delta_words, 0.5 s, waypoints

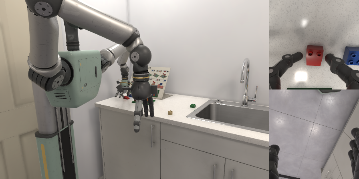R 19 269 694, 0 100 0, 27 0 96, 126, tips 0 -75 145, 23 74 147, 0 74 147, -23 74 147. L -97 438 1736, -1 100 -2, 63 3 77, 40, tips 0 30 145, 23 -103 129, 0 -28 146, -23 -101 130. Base. Camera 468, -1 22 98, 100 3 0

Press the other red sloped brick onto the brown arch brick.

R near 1 L down 5 close 27t500490500i500500500m500510500r500499499 B500500500
